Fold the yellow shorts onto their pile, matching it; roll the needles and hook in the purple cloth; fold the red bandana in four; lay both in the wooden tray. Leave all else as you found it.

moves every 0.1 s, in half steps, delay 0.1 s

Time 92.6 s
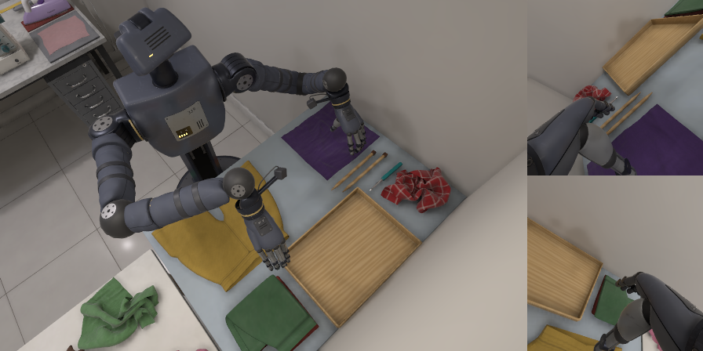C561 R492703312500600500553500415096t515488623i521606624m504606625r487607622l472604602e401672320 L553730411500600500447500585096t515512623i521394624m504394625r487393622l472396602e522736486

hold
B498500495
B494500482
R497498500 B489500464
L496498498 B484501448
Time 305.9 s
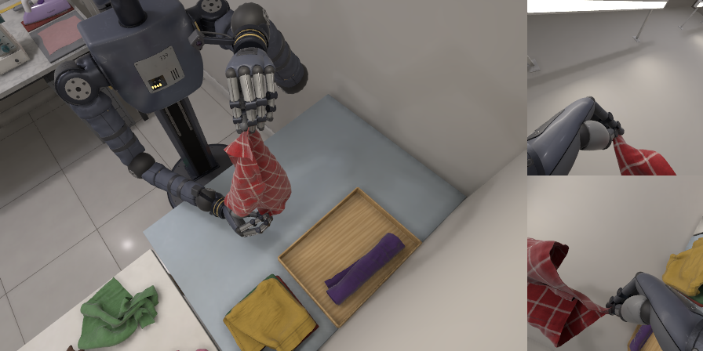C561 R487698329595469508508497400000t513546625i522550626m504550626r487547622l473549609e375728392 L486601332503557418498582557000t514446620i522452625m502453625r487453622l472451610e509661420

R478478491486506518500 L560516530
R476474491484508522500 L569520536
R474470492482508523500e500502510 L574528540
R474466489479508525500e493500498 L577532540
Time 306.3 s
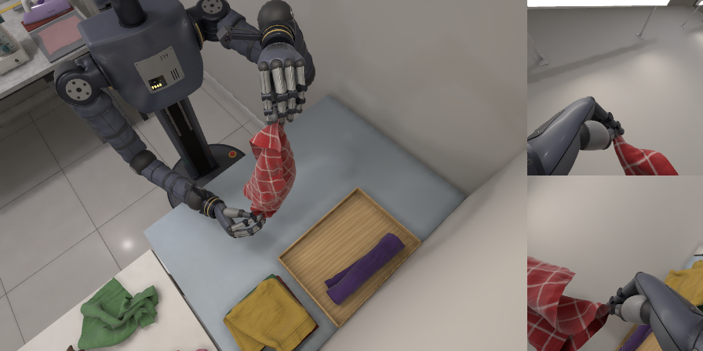C561 R483694327598484506504487401000t513547624i522550626m504551626r487547622l473549609e376729395 L500605339503557418498582557000t514446620i522452625m502453625r487453622l472451610e515666428

R474466489479510525500e493498490 L576536539
R477464492479510525500 L571538535500498500500
R479462495479510525500 L565542531
R483460497479508525500 L560544528
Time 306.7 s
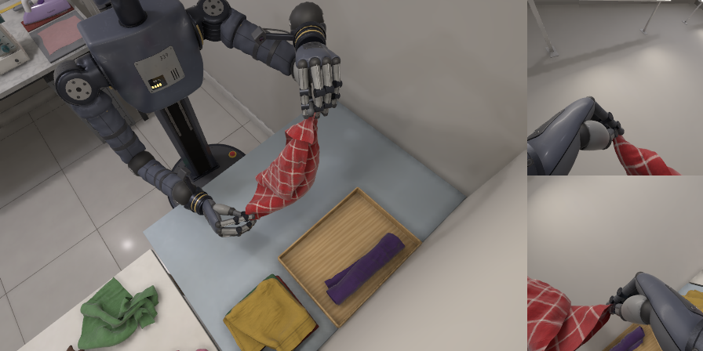C561 R478687325600503500501472404000t513548624i522551626m503551627r487547622l473549609e374729394 L516613347503557418498582557000t514446620i522452625m502453625r487453622l472451610e520673440

R486458501479508525500e499492476 L555546524
R486456501479510525500e493490463 L554550522500498500500
R487456502479510525500e490486453 L553556521500496500500
R488454504479508525500e487480445 L550562520500496500500
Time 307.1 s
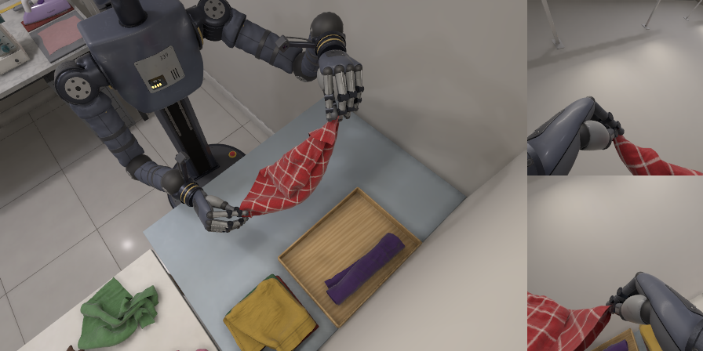C561 R474679324597522491501458409000t514549624i523552626m503552627r487547622l473549609e374728389 L528624353504557418497582557000t514446620i522452625m502453625r487453622l472451610e523680450

R486454505479508528500e486474438 L549568519500496500500
R488452507479510528500e487468432 L545572517500496500500
R489452508479510525500e487462428 L542574516502496499500
R492450509479508525500e492456429 L535574514502496499500
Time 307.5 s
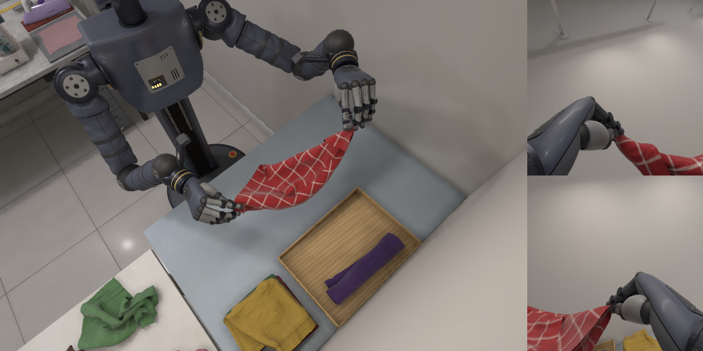C561 R471669325590538480505445417000t513549624i523552626m503553627r487547622l473549609e372722376 L538639357506557418496582557000t514446620i522452625m502453625r487453622l472451610e522689460

R492450509479508525500e502454439 L528576511500496500500
R493452510479508525500m502485492 L519578506
R494454512480508527500 L512578503500496500500
R498454514480508527500 L503578500
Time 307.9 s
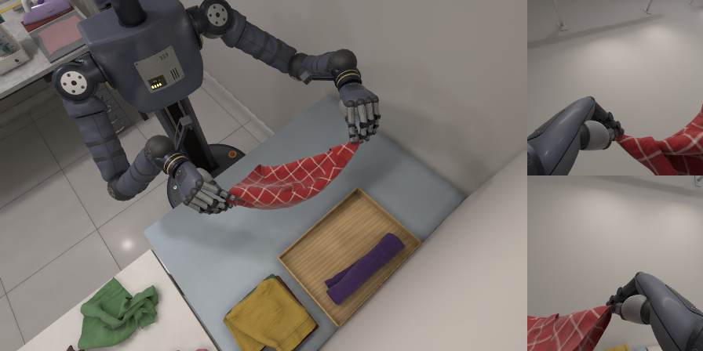C561 R469660326580550467512434426000t513550623i523553626m501552627r487547622l473549609e372713363 L543655359508557418494582557000t514446620i522452625m502453625r487453622l472451610e518697468

R501454514479510528500 L496580498
R503454515477510527500e526440454 L489582496500498500500
R506454515479508525500e518428447 L484582492
R506456515481508524500e524430458 L479582488500498500500
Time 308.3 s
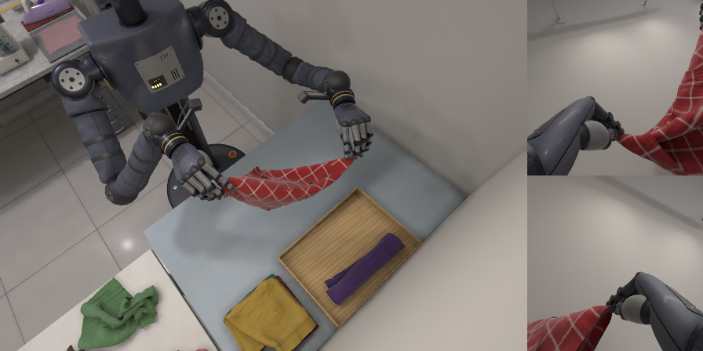C561 R469650329566559453521426436000t513550623i523553626m501551627r487547622l473549609e378702355 L542673358510557418493582557000t514446620i522452625m502453625r487453622l472451610e513705473

R507458517482508526500e533438473 L478582487
R511464519482508523500e527438475 L476576488503498500500
R512468516484506519500m504487493e518432474 L474566489
R508474511489504516500e513448480 L477552489500498500500
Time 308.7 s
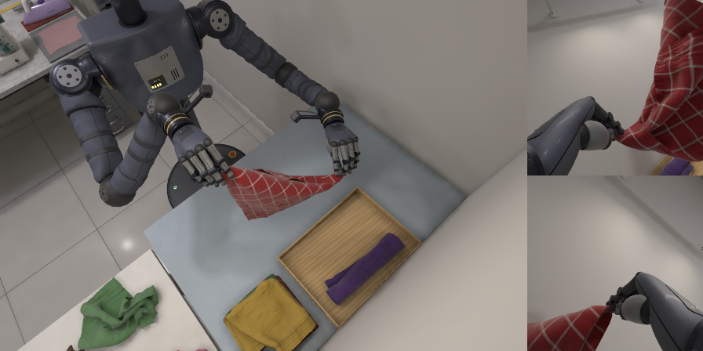C561 R471642332552562441530422445000t513550623i523553626m501551627r487547622l473549609e384688347 L538689356511558419492582557000t514446620i522452625m502453625r487453622l472451610e506712476

R504480509491504512500e516466491 L480540490
R503488508493502508500 L485528493
R504492505496502505500 L492516496
L496508498
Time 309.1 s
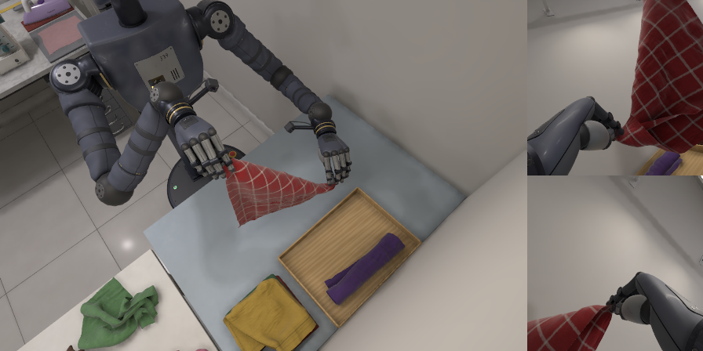C561 R471638334546562436535421449000t513550623i523553626m501551627r487547622l473549609e387680345 L534697354512557419492582557000t514446620i522452625m502453625r487453622l472451610e502716476

hold
hold
hold
hold
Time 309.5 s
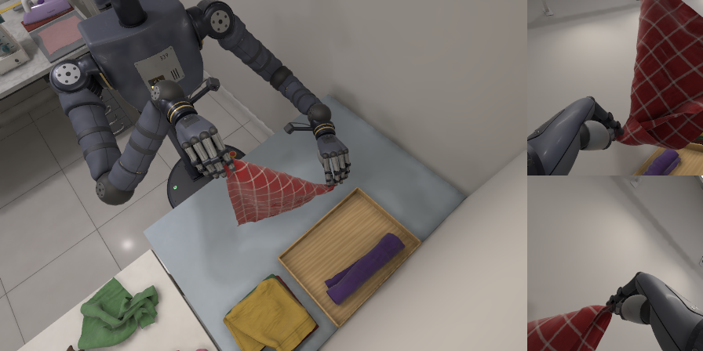C561 R471638334545562436535421449000t513550623i523553626m501551627r487547622l473549609e387679345 L534698354511557419492582557000t514446620i522452625m502453625r487453622l472451610e501717476

hold
hold
hold
hold
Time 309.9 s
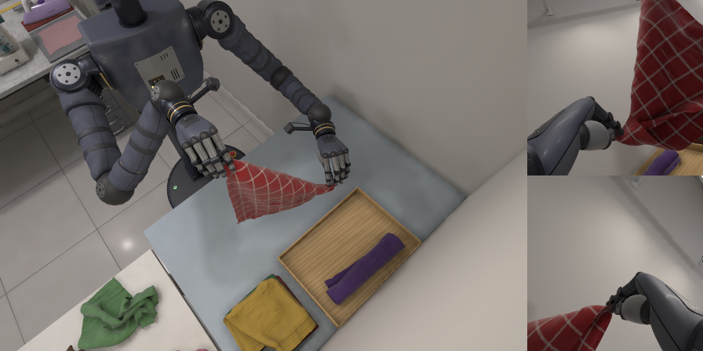C561 R472638334545562436535421449000t513550623i523553626m501551627r487547622l473549609e387679345 L534698354511557419492582557000t514446620i522452625m502453625r487453622l472451610e501717476

hold
hold
hold
hold
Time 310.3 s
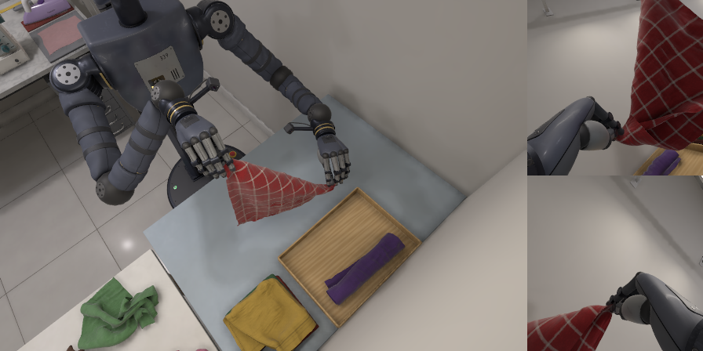C561 R472638334545562436535421449000t513550623i523553626m501551627r487547622l473549609e387679345 L534698354511557419492582557000t514446620i522452625m502453625r487453622l472451610e501717476

hold
hold
hold
hold
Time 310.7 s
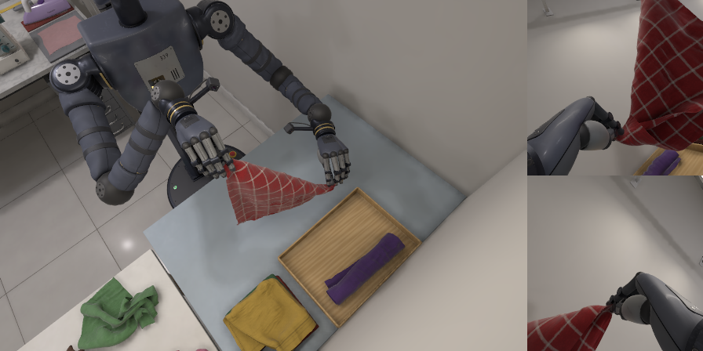C561 R471638334545562436535421449000t513550623i523553626m501551627r487547622l473549609e387679345 L534698354511557419492582557000t514446620i522452625m502453625r487453622l472451610e501717476

hold
hold
Le506494505
Le531472522
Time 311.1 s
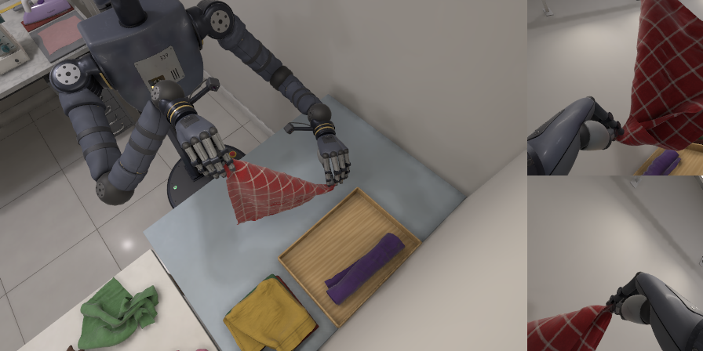C561 R471638334545562436535421449000t513550623i523553626m501551627r487547622l473549609e387679345 L534698354511557419492582557000t514446620i522452625m502453625r487453622l472451610e501717476

L500498500e551454532
Le553448531
Le545452524
Le536458518
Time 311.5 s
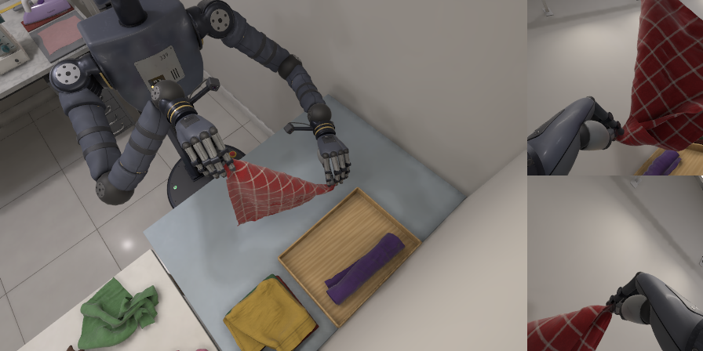C561 R472638334545562436535421449000t513550623i523553626m501551627r487547622l473549609e387679345 L534698354512557419492582557000t514446620i522452625m502453625r487453622l472451610e510709481

Le527466513
Le522472509
Le518478507
Le514482505
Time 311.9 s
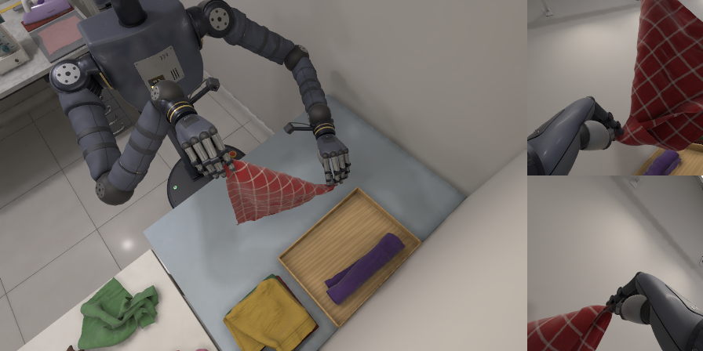C561 R471638334545562436535421449000t513550623i523553626m501551627r487547622l473549609e387679345 L534698354512557419492582557000t514446620i522452625m502453625r487453622l472451610e516701484

Le511484504
Le510484503
Le508486504
Le507488502
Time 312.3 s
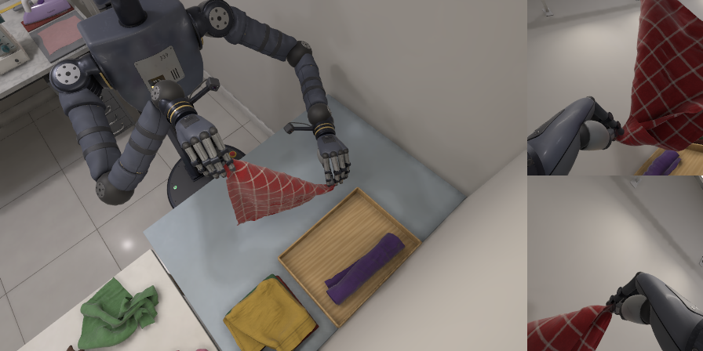C561 R472638334545562436535421449000t513550623i523553626m501551627r487547622l473549609e387679345 L533698354512557419492582557000t514446620i522452625m502453625r487453622l472451610e518698485

Le507490502
Le507490502
Le507488502
hold
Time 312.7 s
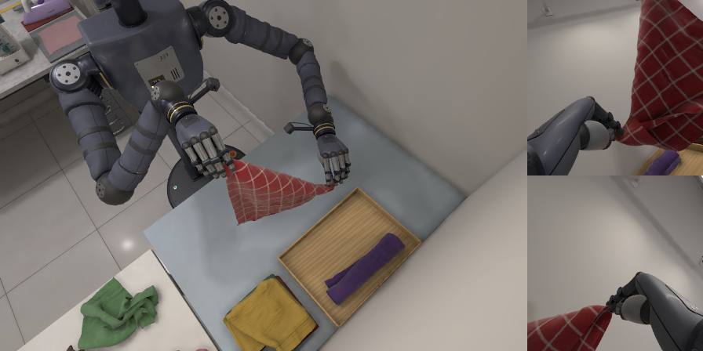C561 R472638334545562436535421449000t513550623i523553626m501551627r487547622l473549609e387679345 L534698354511557419492582557000t514446620i522452625m502453625r487453622l472451610e520695485

Le507490502
Le508486501
Lt506478486m503509495l500499500
L500500503498498501500t504492495i499506497m502500498r499491501l498493501e502496503
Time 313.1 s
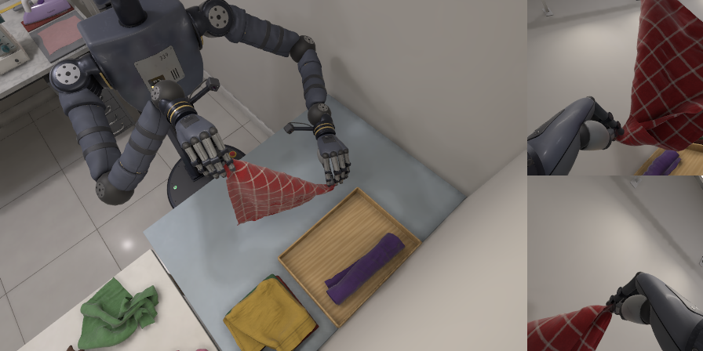C561 R472638334545562436535421449000t513550623i523553626m501551627r487547622l473549609e387679345 L534698354512557419492582557000t514446620i522452625m502453625r487453622l472451610e521693486

L498502504496498505500t502522504i500483502m501480501r498476502l497479502
L496502505496498511500t501543505i500471501m500470501r498465501l500467500
L498504507493496515500t501546506i500469501m501468501r500472499l501473499
L496506511491494519500t501546502i499476500m502476500r502485498
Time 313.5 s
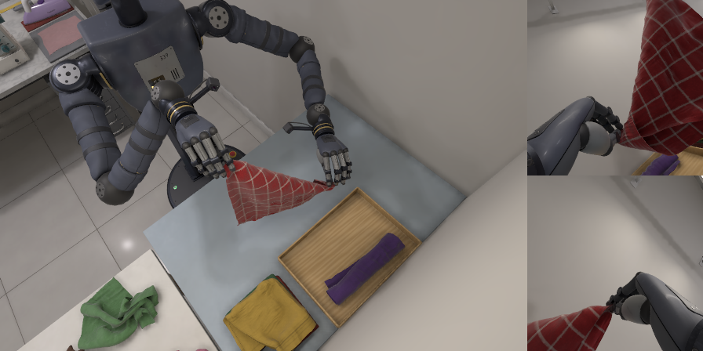C561 R471638334545562436535421449000t513550623i523553626m501551627r487547622l473549609e387679345 L533698354510556418487583555020t515468624i522433626m502432626r485425624l470425611e520694486

L493508515489494523500t500516499i499488499m502487499r502494498l502492498
L495508516487492527500t500503499i499495499m500495500
L495510516485490531500
L493510518485490531500t500497500
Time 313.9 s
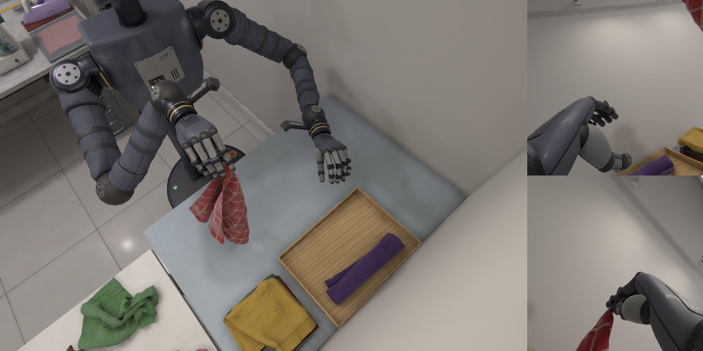C561 R471638334545562436535421449000t513550623i523553626m501551627r487547622l473549609e387679345 L532700357505550413469583546062t515493624i521416625m504415625r487415621l472413609e514703488

L493510518485492531500
L493510518485492531500
L492510516485490531500
L492510516487490530500
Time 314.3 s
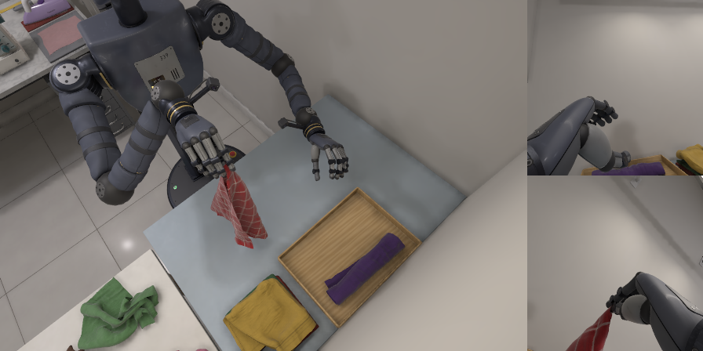C561 R472638334545562436535421449000t513550623i523553626m501551627r487547622l473549609e387679345 L530701361500541409447578534060t515491624i521416625m504415625r487415621l472413609e503714490

L493510518487490530500
L493510518484490529500
L492510516484490529500
L492510516485492531500
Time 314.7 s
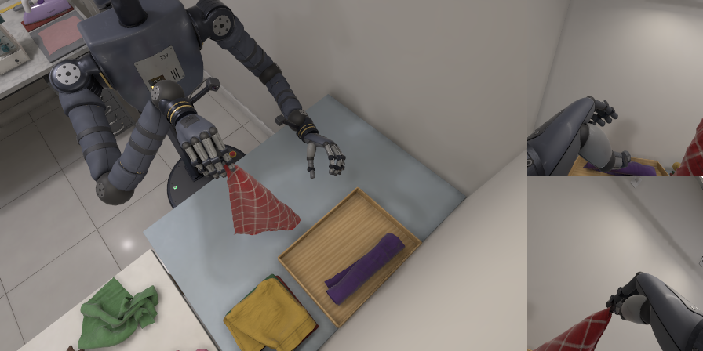C561 R472638334545562436535421449000t513550623i523553626m501551627r487547622l473549609e387679345 L529703365499530405429567522060t515491624i521416625m504415625r487415621l472413609e490723489

L492510516485492531500
L493510518487490530500
L490510517487490530500
L490508517485492531500
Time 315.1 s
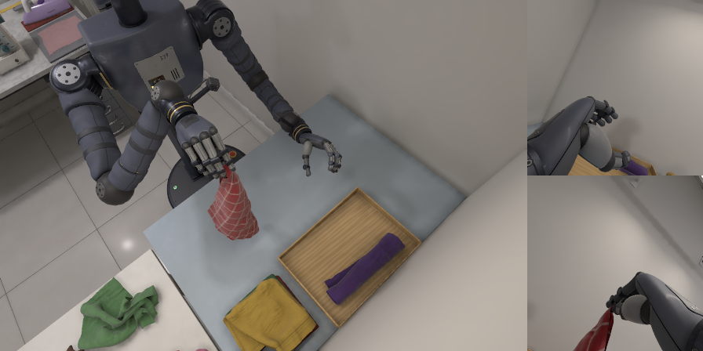C561 R472638334545562436535421449000t513550623i523553626m501551627r487547622l473549609e387679345 L527705368500520402415551510060t515491624i521416625m504415625r487415621l472413609e477729488

L492510516485492531500e444514492
L492510516485490531500e447512492
L492510516487490530500
L491510514487492527500
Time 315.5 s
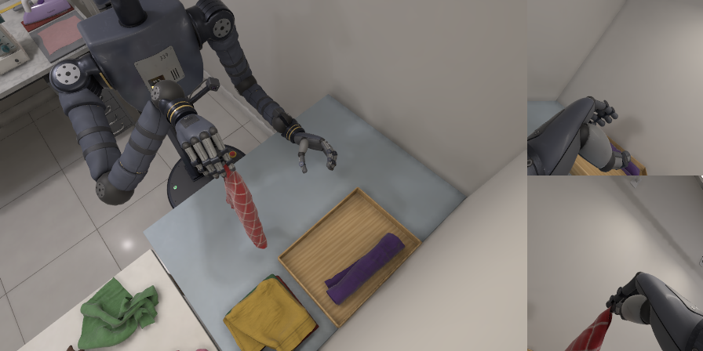C561 R472638334545562436535421449000t513550623i523553626m501551627r487547622l473549609e387679345 L526707372504509400405531499060t515491624i521416625m504415625r487415621l472413609e465733486

L492508513486492525500
L494506512489494523500
L494506509493496518500
L496502505496496511500
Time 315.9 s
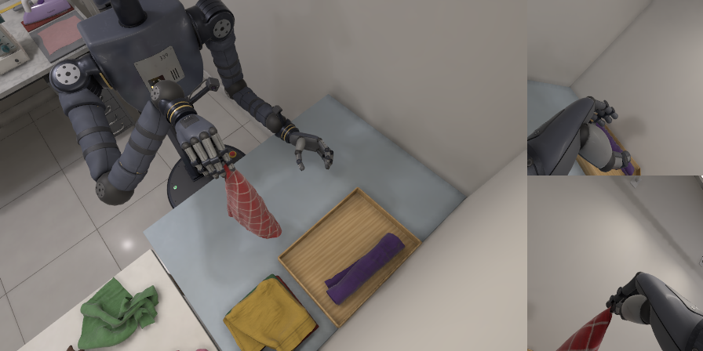C561 R471638334545562436535421449000t513550623i523553626m501551627r487547622l473549609e387679345 L524708374508502400401513493060t515491624i521416625m504415625r487415621l472413609e454734484

L498502504496498505500
hold
hold
hold
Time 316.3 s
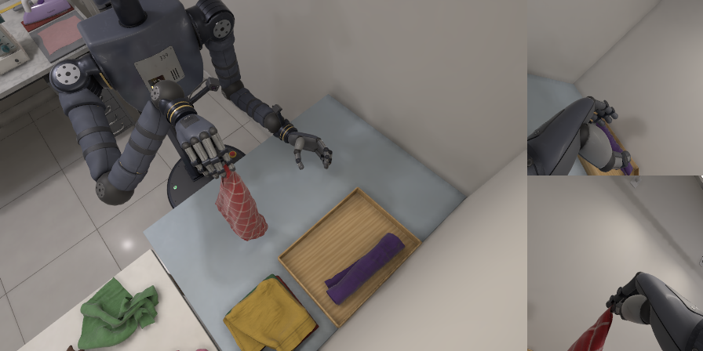C561 R471638334546562436535421449000t513550623i523553626m501551627r487547622l473549609e387679345 L524708375509500400401509491060t515491624i521416625m504415625r487415621l472413609e451734483

hold
hold
hold
hold
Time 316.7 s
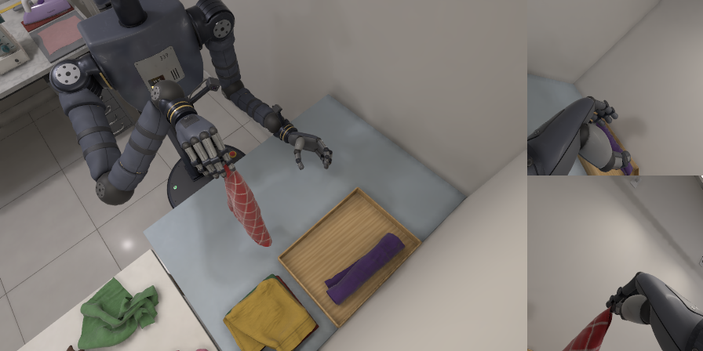C561 R471638334546562436535421449000t513550623i523553626m501551627r487547622l473549609e387679345 L524708375509500400401509491060t515491624i521416625m504415625r487415621l472413609e451734483

hold
hold
hold
hold
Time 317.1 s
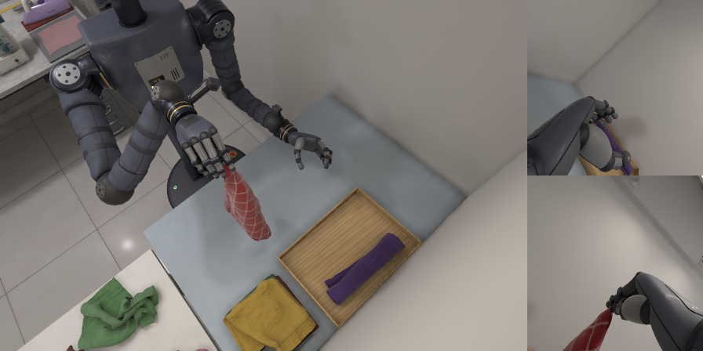C561 R471638334545562436535421449000t513550623i523553626m501551627r487547622l473549609e387679345 L524708375509500400401509491060t515491624i521416625m504415625r487415621l472413609e451734483

hold
hold
hold
hold
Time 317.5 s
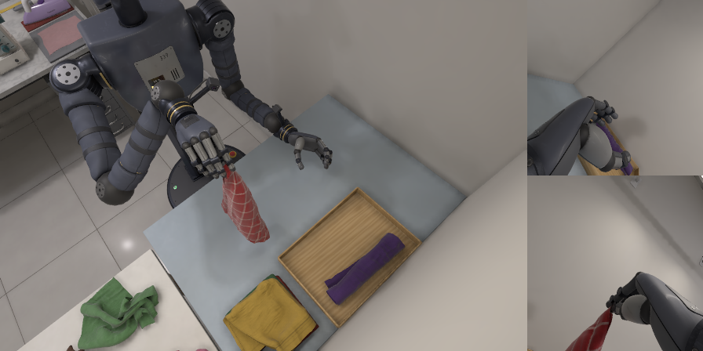C561 R471638334545562436535421449000t513550623i523553626m501551627r487547622l473549609e387679345 L524708375509500400401509491060t515491624i521416625m504415625r487415621l472413609e451734483

hold
hold
hold
hold
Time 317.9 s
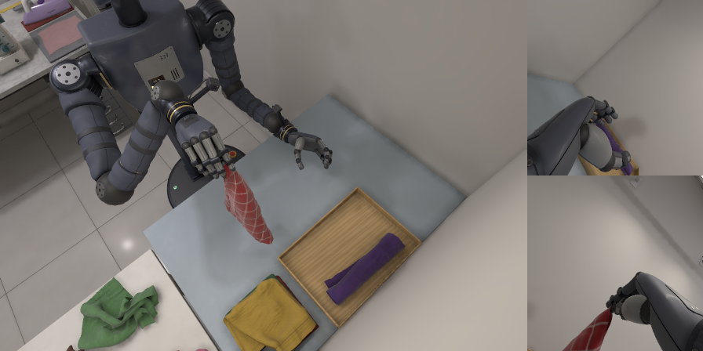C561 R471638334545562436535421449000t513550623i523553626m501551627r487547622l473549609e387679345 L524708375509500400401509491060t515491624i521416625m504415625r487415621l472413609e451734483

hold
hold
hold
hold
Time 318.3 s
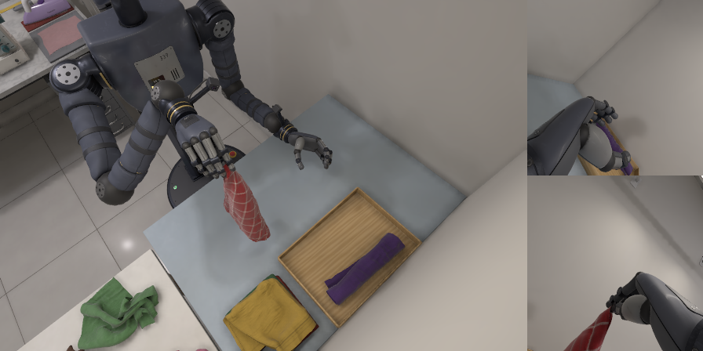C561 R471638334545562436535421449000t513550623i523553626m501551627r487547622l473549609e387679345 L524708375509500400401509491060t515491624i521416625m504415625r487415621l472413609e451734483

hold
hold
hold
hold
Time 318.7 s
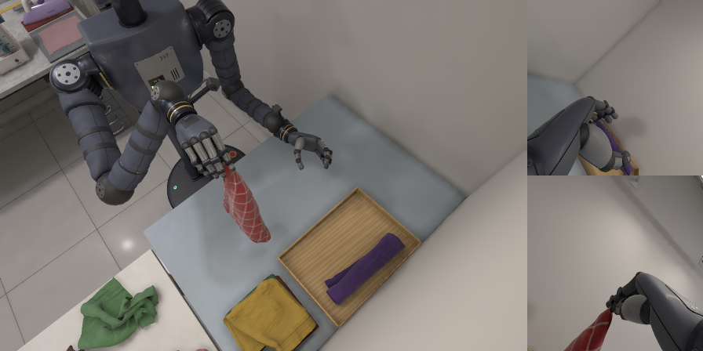C561 R471638334545562436535421449000t513550623i523553626m501551627r487547622l473549609e387679345 L524708375509500400401509491060t515491624i521416625m504415625r487415621l472413609e451734483

hold
hold
hold
hold
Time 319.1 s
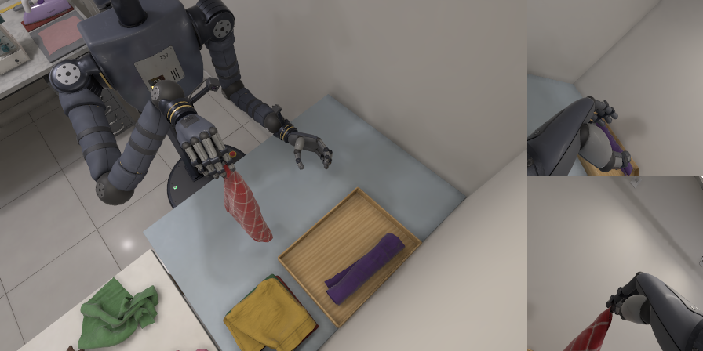C561 R471638334545562436535421449000t513550623i523553626m501551627r487547622l473549609e387679345 L524708375509500400401509491060t515491624i521416625m504415625r487415621l472413609e451734483

hold
hold
hold
hold
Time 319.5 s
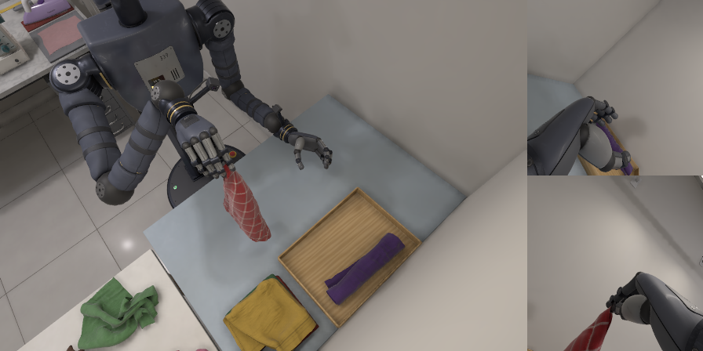C561 R471638334545562436535421449000t513550623i523553626m501551627r487547622l473549609e387679345 L524708375509500400401509491060t515491624i521416625m504415625r487415621l472413609e451734483

hold
hold
hold
hold
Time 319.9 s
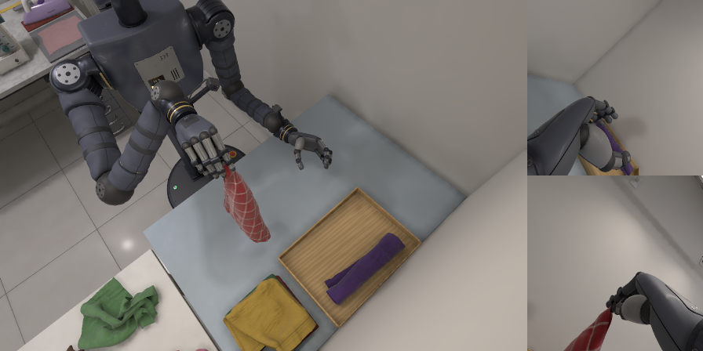C561 R471638334545562436535421449000t513550623i523553626m501551627r487547622l473549609e387679345 L524708375509500400401509491060t515491624i521416625m504415625r487415621l472413609e451734483

hold
hold
hold
hold
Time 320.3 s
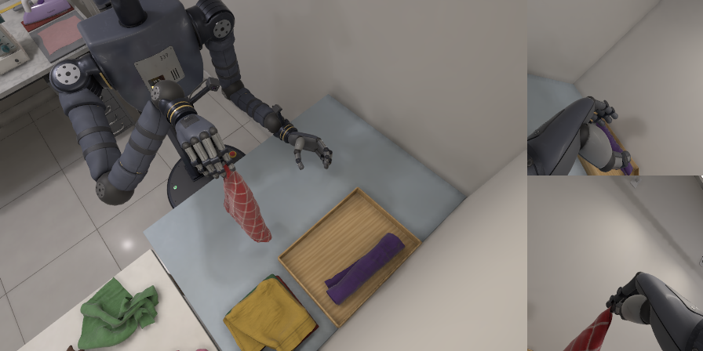C561 R471638334545562436535421449000t513550623i523553626m501551627r487547622l473549609e387679345 L524708375509500400401509491060t515491624i521416625m504415625r487415621l472413609e451734483

hold
hold
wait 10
R507498500 L494500499
R516498501497502500500 L489498498498500501500
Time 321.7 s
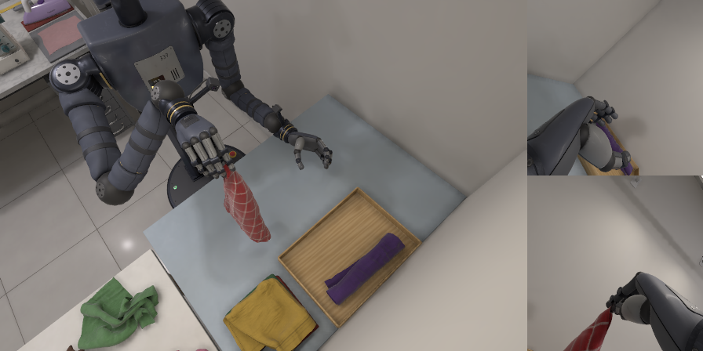C561 R471638334545562436535421449000t513550623i523553626m501551627r487547622l473549609e387679345 L524708375509500400401509491060t515491624i521416625m504415625r487415621l472413609e451734483

R531496502496504498500 L480498497497502502500
R544494502496504498500 L473500497497504502500
R552492504496504498500 L468500497497506502500
R555492504495506496500 L465498496497506502500
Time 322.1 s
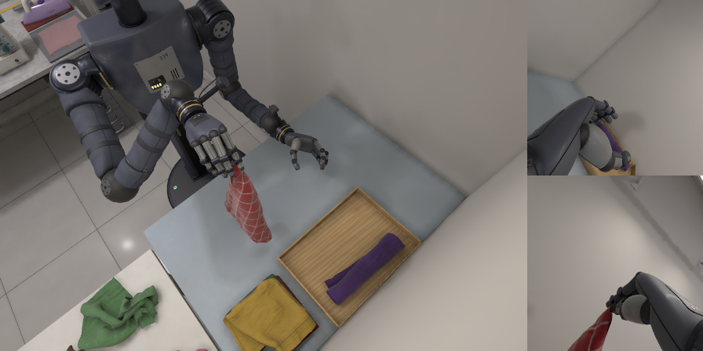C561 R478637334545560434534420450000t513550623i523553626m501551627r487547622l473549609e392678347 L520708374507498400401508492060t515491624i521416625m504415625r487415621l472413609e448734483

R555492504495506496500 L465498496497506502500
R554494502493506498500e537480517 L465498496497504502500
R554494502493506498500e535476517 L464498495497504502500e484498509
R554494502495506496500e533468515 L462498496496506501500e492498513
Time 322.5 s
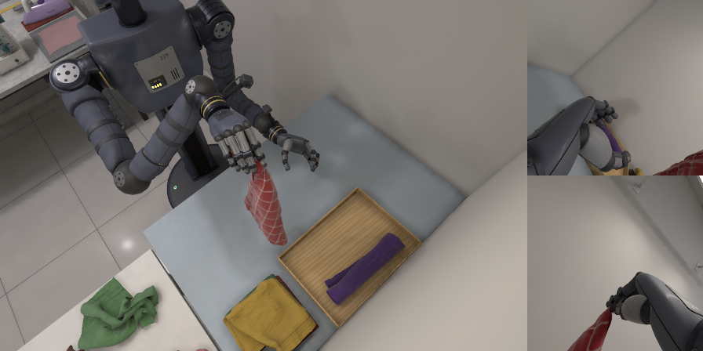C561 R490636335543557429530418452000t513550623i523553626m501551627r487547622l473549609e401674351 L512708374504496400400506496060t515491624i521416625m504415625r487415621l472413609e443734484

R555494504495506496500e531460512 L465500496496506501500e492498513
R555492504495506496500e531454512 L465498496497506502500e490498510
R554492502495504496500e530452513 L465498496497506502500e490498510
R548494502496504498500e526454515 L468500497497506502500e493498510
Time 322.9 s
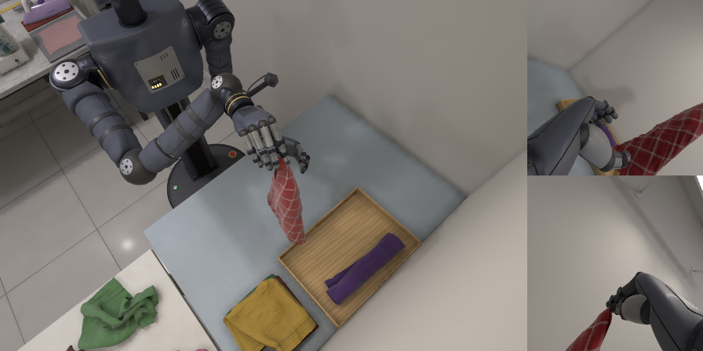C561 R501634335541553425526415454000t513550623i523553627m501551627r487547622l473549609e408666354 L504707372500493400400505500060t515491624i521416625m504415625r487415621l472413609e441733486

R533496501496504498500e520464513 L478498497e496498508
R521496502e512476509 L486498498497502500500e499498506
Re505488504 L493500500e501500504
Le501500502
